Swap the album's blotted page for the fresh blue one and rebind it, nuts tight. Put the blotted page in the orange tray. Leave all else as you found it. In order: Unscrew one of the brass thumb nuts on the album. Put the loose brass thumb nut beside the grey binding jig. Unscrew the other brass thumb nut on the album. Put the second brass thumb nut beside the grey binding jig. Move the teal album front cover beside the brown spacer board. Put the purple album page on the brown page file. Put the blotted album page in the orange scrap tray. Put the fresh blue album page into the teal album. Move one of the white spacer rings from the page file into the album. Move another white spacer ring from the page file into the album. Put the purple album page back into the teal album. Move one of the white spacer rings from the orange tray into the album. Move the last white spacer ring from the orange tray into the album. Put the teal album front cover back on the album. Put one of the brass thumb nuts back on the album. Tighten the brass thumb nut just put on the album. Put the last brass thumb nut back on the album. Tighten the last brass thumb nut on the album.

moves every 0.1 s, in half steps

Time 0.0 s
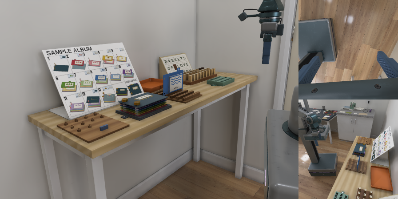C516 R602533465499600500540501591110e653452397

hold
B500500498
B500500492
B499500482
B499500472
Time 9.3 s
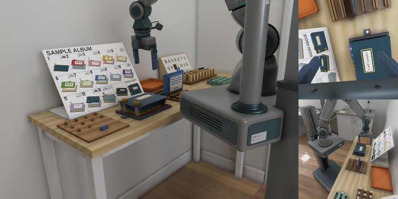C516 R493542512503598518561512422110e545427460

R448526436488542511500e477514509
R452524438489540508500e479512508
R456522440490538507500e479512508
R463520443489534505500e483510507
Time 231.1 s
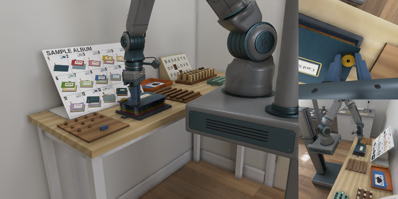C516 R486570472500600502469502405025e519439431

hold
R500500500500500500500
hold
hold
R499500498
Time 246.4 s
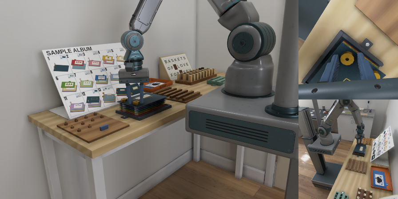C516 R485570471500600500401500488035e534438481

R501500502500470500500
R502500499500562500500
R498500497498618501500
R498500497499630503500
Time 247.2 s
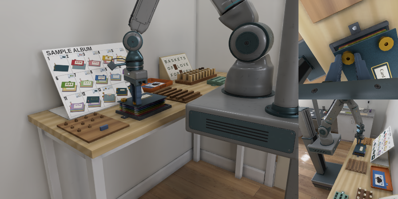C516 R486570472501600500462500592023e531435471

R496502498499630503500
R494502499499630503500
R494502499501630502500
R494502499500632500500
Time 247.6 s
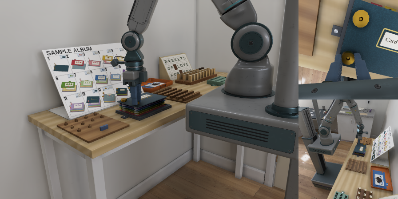C516 R486570471501600500548500588023e529434462

R496502501500632500500
R497502499501630502500
R497502499501630502500
R499502498500630500500
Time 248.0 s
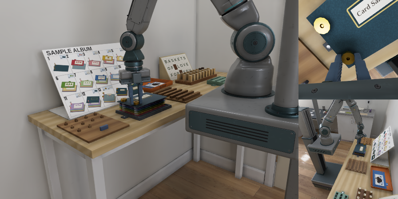C516 R486570472500600500599500517023e526434454

R500502500498630501500
R500504500500630500500
R502504499500630500500
R502504499500630500500
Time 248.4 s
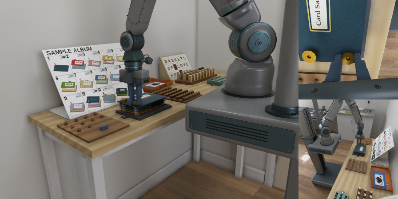C516 R485570472500600500574500433023e523435446

R503504498499628498500
R503504498499628498500
R503504498499630498500
R503504498499622498500
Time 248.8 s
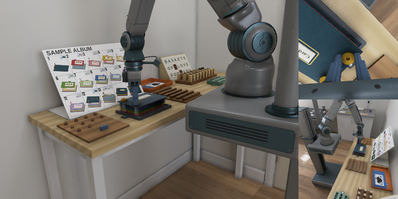C516 R486570472499600501494501400023e521438437

R502504496499580498500
hold
hold
hold
R500500500500500500500
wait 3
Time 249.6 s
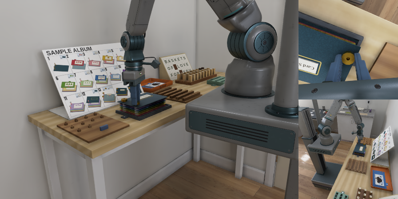C516 R486570472499600501470501405023e520439433

R501502497499450498512
R501504497499400498500
R502504499500374500500
R501500502499372503500
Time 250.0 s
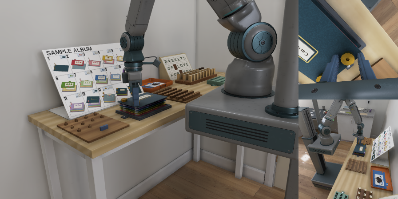C516 R486570472500600501524500403035e521437439

R502498499498372501500
R500498500500372500500
R500500500500372500500
R501498502501372502500
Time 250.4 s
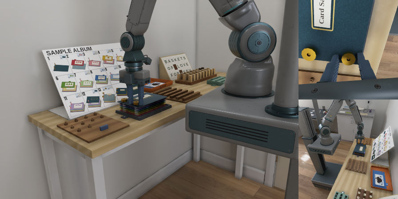C516 R486570471500600500591500458035e524435447

R499498503501372502500
R501498502500372500500
R498500501500372500500
R499500503500372500500
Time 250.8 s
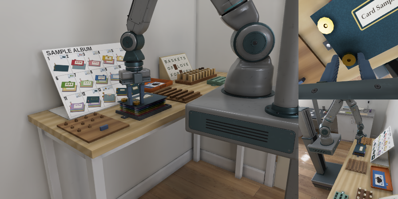C516 R486570472500600500589500545035e526434456

R500500500500372500500
R500500500502374499500
R500500500502374499500
R501500502500372500500
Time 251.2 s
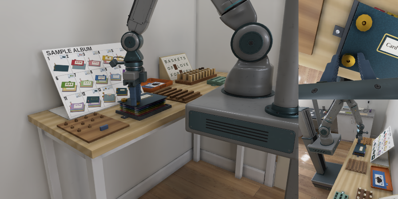C516 R486570471500600500521500598035e529434463

R501500502500372500500
R501500502502372499500e514506549
R500498500502372499500
R498498501501374497500
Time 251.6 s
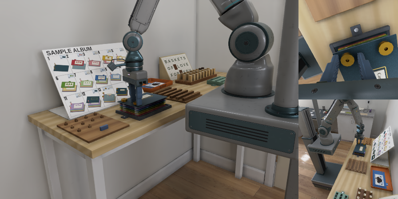C516 R486570471500600500436500577035e532436473

R499500503499374498500
R500500500500374500500
R501500502500372500500
R500500500502388499465
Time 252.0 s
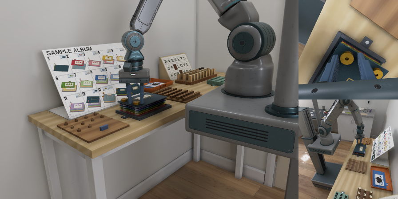C516 R486570471500600500400500499035e534438482

R498500501500472500500
R499500498498564501500
R499500498498618501500
R498500497499628503500
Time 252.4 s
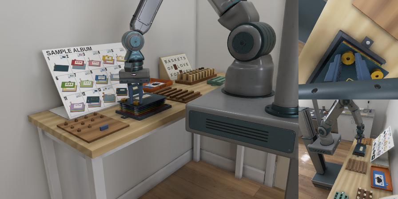C516 R486570472500600500402500517025e534438480

R498500497501630502500
R498500497501630502500
R496502498499630503500
R496502498499632503500
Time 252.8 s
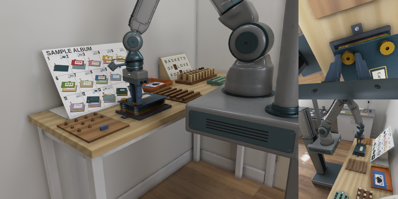C516 R486570472501600500452500587025e531435471

R496502498499632503500
R494502499499630503500
R494502499501630502500
R494502499501630502500
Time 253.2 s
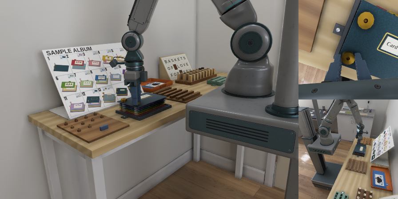C516 R486570471501600500538500592025e528434463

R494502499501632502500
R496502501501632502500
R497502499501630502500
R498502501500630500500
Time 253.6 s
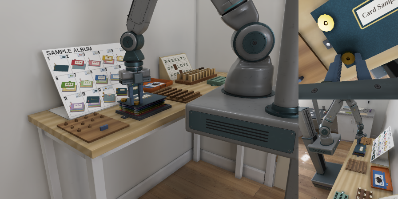C516 R486570471500600500596500528025e526434455

R498504501500630500500
R500504500500632500500
R501504502500632500500
R503504501500632500500
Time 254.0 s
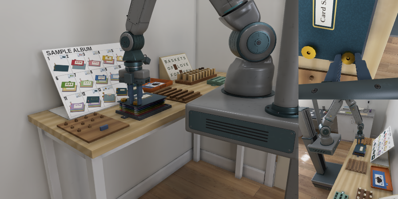C516 R485570472500600500582500442025e523435447

R503504501499630498500
R503504498499630498500
R503506498499632498500
R502506496499624498500
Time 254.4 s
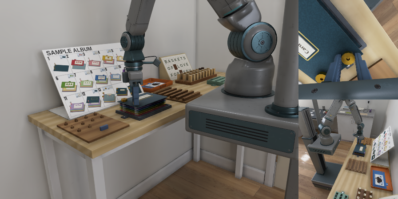C516 R486570472500600500506500400025e521438438

R501504497499582498500
hold
R500500500500498500500
hold
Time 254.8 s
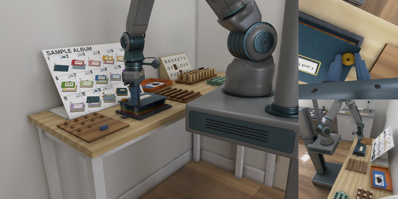C516 R486570472500600500474500404023e519439434

hold
hold
hold
R500500500500516500500
R499500498498532501500
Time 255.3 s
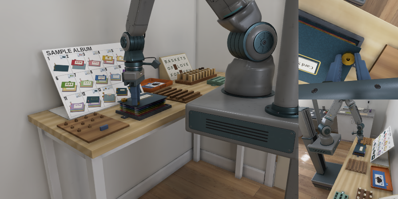C516 R486570472500600500472500404023e519439434

R499500498498538501500
R499500498499532498500
R499500498499520498500
hold
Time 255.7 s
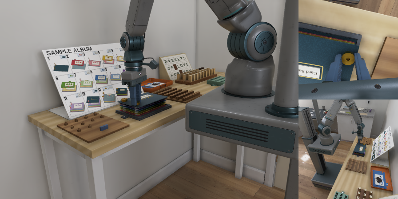C516 R486570472500600500454500411023e518440432

hold
R499500498498504501513
hold
hold
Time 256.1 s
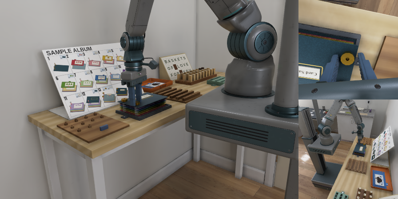C516 R486570472500600500453500412036e518440432

hold
R500498500
R500490500500498500500
R503480501500490500500
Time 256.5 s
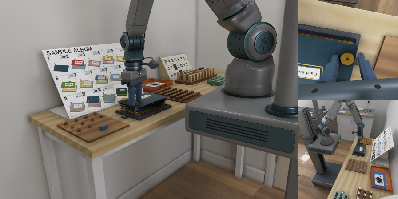C516 R486569472500600499453499412036e519440432

R503470501501470502500
R501466502501448502500
R501464502501420502500
R505462504500400500540
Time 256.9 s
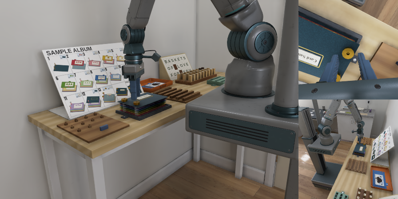C516 R486563472499600500485500401036e525435434

R514462510500388500540
R520462515500384500540
R524462517501384502540
R524462517501384502532
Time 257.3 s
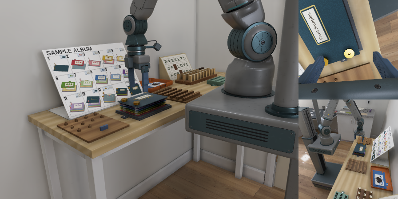C516 R489555474500600500560500420108e534428441

R524462517501382502500
R524464517500382500500
R523462516500382500500
R525462514502384499500
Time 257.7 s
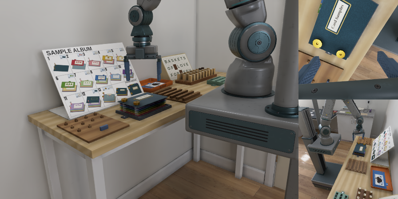C516 R494548477499600499600500490110e545424447

R522466514502394499500
R521472512500408500500
R514480510500434500500
R510486508500458500500
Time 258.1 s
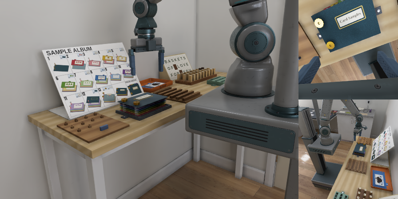C516 R498542480499600500585501552110e553421449

R504494502500480500500
hold
hold
hold
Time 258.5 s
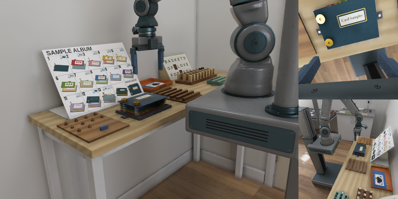C516 R498541480499600500580501559110e554421450

hold
hold
hold
hold
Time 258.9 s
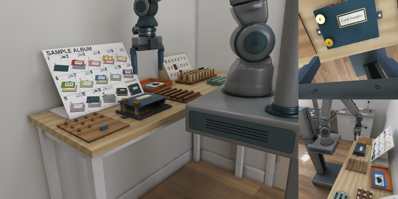C516 R498541480499600500581501559110e554421450

hold
hold
hold
hold
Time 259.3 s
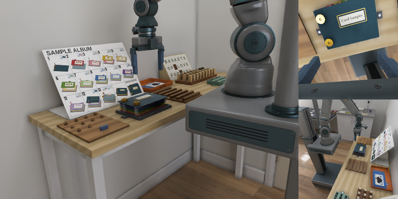C516 R498541480499600500581501559110e554421450

done
